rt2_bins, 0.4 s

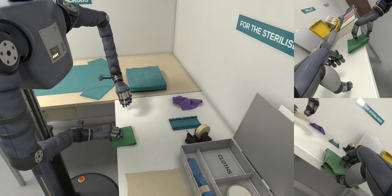R 281 70 862, 61 20 -77, 73 24 64, 26, tips 15 26 124, 21 67 125, 4 67 125, -12 69 121, -28 72 109. L 277 296 918, 16 -30 -94, -44 83 -34, 57, tips 15 -11 125, 21 -83 125, 4 -83 126, -13 -83 122, -28 -86 109. Base. Camera 496 -663 1611, -6 83 -56, 100 6 -1

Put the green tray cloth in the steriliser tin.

0 125 127 136 128 128 128 210 129 133 126 128 124 127 128 126 127 128 124 128 128 123 128 128 128 128 128 128 128 102 128 128 128 128 128 128 128 128 128 128 128 128 128 128 128 128 128 128
